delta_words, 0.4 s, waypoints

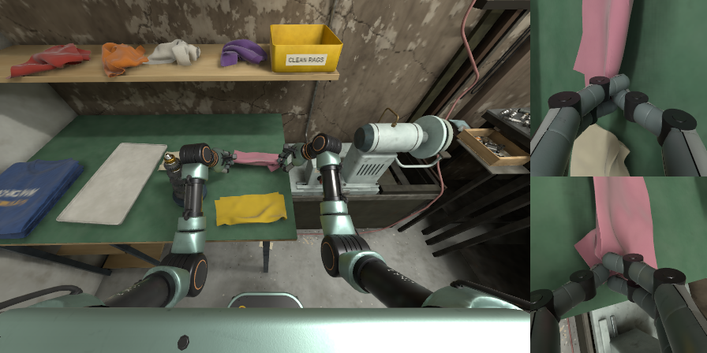R 70 551 524, -53 73 43, 13 -43 89, 0, tips 0 -17 143, 12 -6 144, -12 -4 143. L -153 556 513, 22 78 59, 7 59 -80, 0, tips 0 2 144, 12 2 146, -12 -8 144. Base. Head 0 52. Camera 1385, 0 79 62, 100 0 0

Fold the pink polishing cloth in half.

R down 17 near 22t500512495i500492495m500493496 L down 17 near 21 open 1t500483489i500514492m500510495 B500500500
